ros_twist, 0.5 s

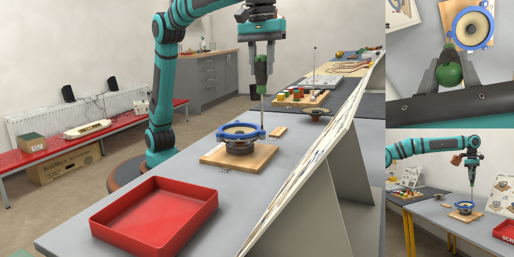R 850 -74 257, 0 -1 -100, -91 -40 0, 32. Camera 1368 -647 346, -80 53 -30, 57 82 -8

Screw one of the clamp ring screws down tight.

twist: {linear: {x: 0.001, y: -0.001, z: 0.000}, angular: {x: 0.00, y: -0.01, z: -2.04}}
gripper: {position: 0.022}
